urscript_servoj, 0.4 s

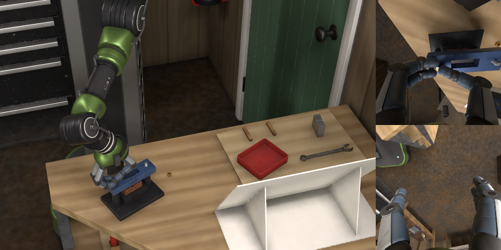R joints -2 55 20 1 -115 2, 661 -199 184, 0 0 -100, 100 0 0, 126, tips 0 -75 146, 12 74 147, -12 74 147. L joints -11 37 40 -28 -105 -46, 613 168 100, 0 -1 -100, -55 83 -1, 0, tips 0 9 126, 12 -7 130, -12 -10 131. Torso joints 828. Base. Camera 1667 448 1285, -74 -6 -67, -8 100 0
servoj([-0.0349, 0.9593, 0.3453, 0.0245, -2.0024, 0.0372]) # right
rq_move(0) # right
set_thumb([0.000, -0.075, 0.146]) # right
set_index([0.012, 0.074, 0.147]) # right
set_middle([-0.012, 0.074, 0.147]) # right
servoj([-0.1919, 0.6411, 0.6930, -0.4903, -1.8261, -0.8003]) # left
rq_move(255) # left
set_thumb([0.000, 0.009, 0.126]) # left
set_index([0.012, -0.007, 0.130]) # left
set_middle([-0.012, -0.010, 0.131]) # left
set_torso([0.828])
set_base([0.000, 0.000, 0.0000])

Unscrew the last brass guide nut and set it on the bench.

servoj([-0.0350, 0.9540, 0.3568, 0.0247, -2.0082, 0.0374]) # right
servoj([-0.2278, 0.4217, 1.0612, -0.7005, -1.4660, -1.5526]) # left
rq_move(221) # left
set_thumb([0.000, 0.018, 0.128]) # left
set_index([0.012, -0.017, 0.130]) # left
set_middle([-0.012, -0.016, 0.131]) # left
